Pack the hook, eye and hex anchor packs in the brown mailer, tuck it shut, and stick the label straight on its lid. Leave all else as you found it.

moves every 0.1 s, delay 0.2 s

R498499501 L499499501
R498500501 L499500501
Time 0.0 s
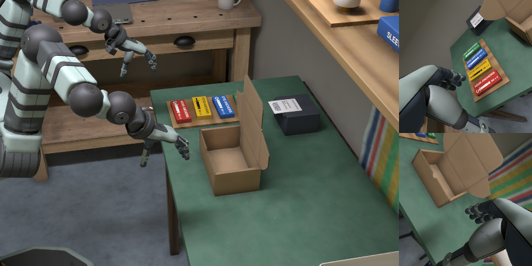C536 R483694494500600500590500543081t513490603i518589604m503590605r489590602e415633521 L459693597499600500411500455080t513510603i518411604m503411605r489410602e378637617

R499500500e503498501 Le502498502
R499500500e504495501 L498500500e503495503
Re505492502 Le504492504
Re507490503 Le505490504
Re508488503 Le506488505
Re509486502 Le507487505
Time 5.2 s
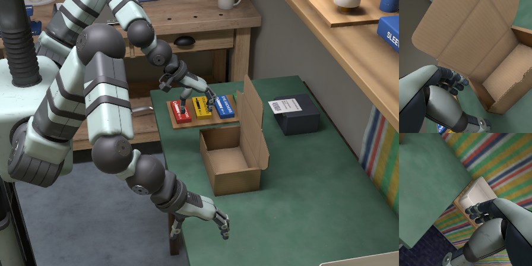C536 R504694436499600500598501519081t513490603i518589604m503590605r489590602e457612476 L501704564499600500402500480063t513498604i518422606m503422605r490423602e439622606

L489520546500499500500t500497500i500501500m500501500
L489519546500499499500t501483498i500508500m500504500r500502500
L488518546500499499500t500501500i500501500m500502500
L488518545
L489518545500499500500i500497500
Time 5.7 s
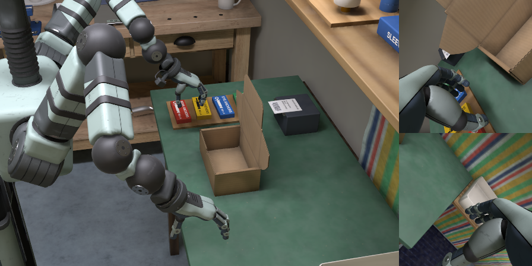C536 R504694436499600500598501519081t513490603i518589604m503590605r489590602e457612476 L496715589500600500402500479044t513485604i518429606m503426605r490426602e428634627

L490518544e470531530
L490516540500499499500e471531525
L491513531e476524517
L494508520500499500500e486515509
L497503509
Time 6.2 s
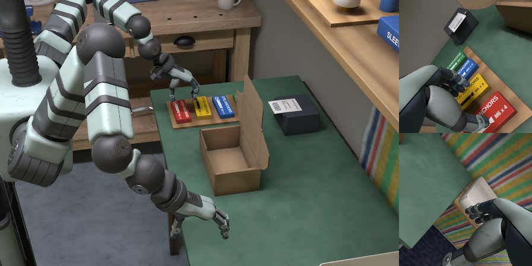C536 R504694436499600499598501519081t513490603i518589604m503590605r489590602e457612476 L490725612500600500403500477054t513494605i518427606m504427605r490427602e413649641

L499500502
hold
hold
hold
hold
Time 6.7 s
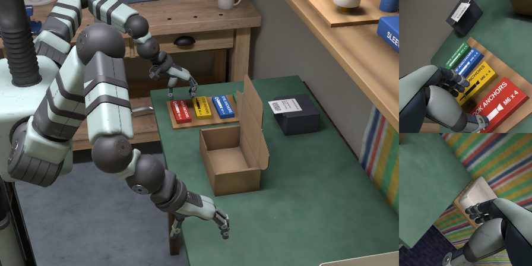C536 R504694436499600499598501519081t513490603i518589604m503590605r489590602e457612476 L489726616500600500403500477054t513494605i518427606m504427605r490427602e411650642

hold
L498498499
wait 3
L498508499
L496517499
L495523500
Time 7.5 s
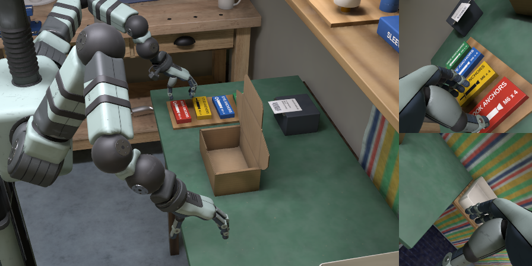C536 R504694436499600499598501519081t513490603i518589604m503590605r489590602e457612476 L489726615500600500403500477054t513494605i518427606m504427605r490427602e411651642

L496524500
L498522499
L499518499
L499510499
R499500499
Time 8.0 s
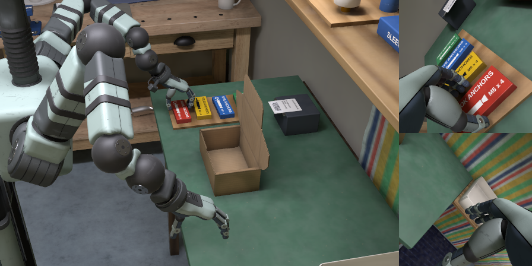C536 R504694436499600499598501519081t513490603i518589604m503590605r489590602e457612476 L487739615500600500403500477054t513494605i518427606m504427605r490427602e413655643

hold
hold
Lt500499500m500502500r500502500
Lt500496500i500503500m500505500r500505500
hold
Lt500496500i500503500m500505500r500505500
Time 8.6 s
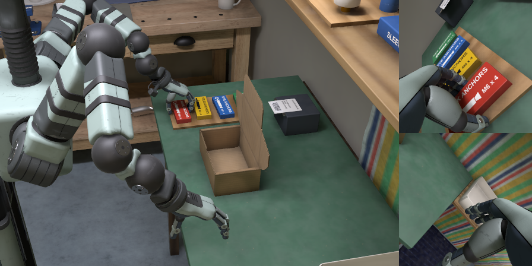C536 R504694436499600499598501519081t513490603i518589604m503590605r489590602e457612476 L487740615500600500403500477052t513493605i518428606m504429605r490428602e413656643

L499499500t500496500i500504500m500505500r500505500
Lt500501500i500504500m500501500r500505500
Li500504500m500499500r500501500
Li500505500r500499500
Li500501500m500501500r500501500
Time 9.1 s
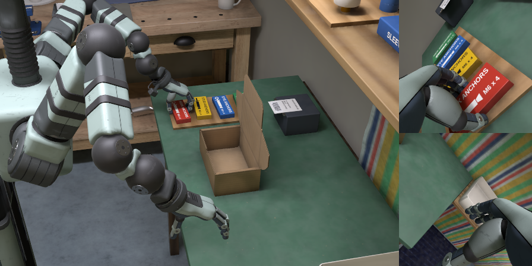C536 R504694436499600499598501519081t513490603i518589604m503590605r489590602e457612476 L487740615500600500403500477046t513492605i518433606m503433606r490434602e413656643

Lt500493499i500503499m500503499r500501500
Lt500487499i500505499m500505499
Lt501484498i500507499m500505499r500502500
L499497499i500508499
L499488499t501485498i500509499m500505499r500503499
L500478498i500510499m500506499
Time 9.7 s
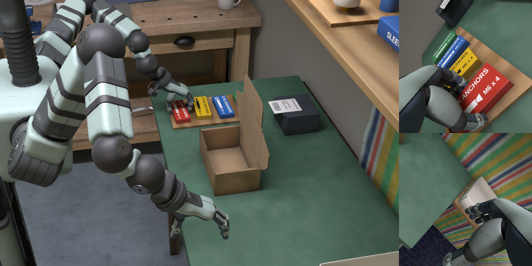C536 R504694436499600499598501519081t513490603i518589604m503590605r489590602e457612476 L487740615500600500403500477043t513490604i518434605m503434605r490434602e413656643

L504468491
L509463481500501500500t500485498m500505499r500502500
L516468468
L522476458501501500500e541471472
L525481453500502500500
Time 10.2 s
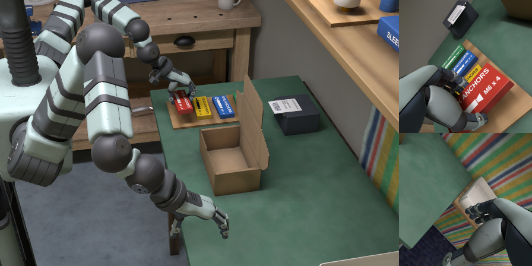C536 R503693436499600499598501519081t513490603i518589604m503590605r489590602e457612476 L491725608500600500403500477043t514490604i518435605m503435605r489435602e418645638

L524483452
L524485452500501500500
L524487452
L524492451500501500500
L525495451
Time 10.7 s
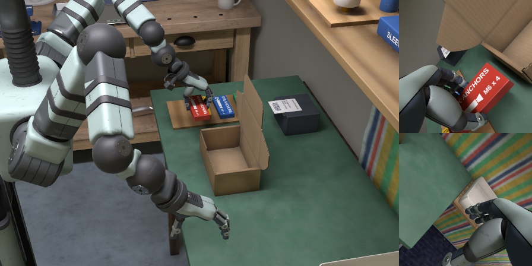C536 R504694436499600499598501519081t513490603i518589604m503590605r489590602e457612476 L506717583500600500402500480043t514490604i518435605m503435605r489435602e439633618

L525498452e531502457
L525499452e528506457
L523499453t499485498e524508456
L522498456
L517499465
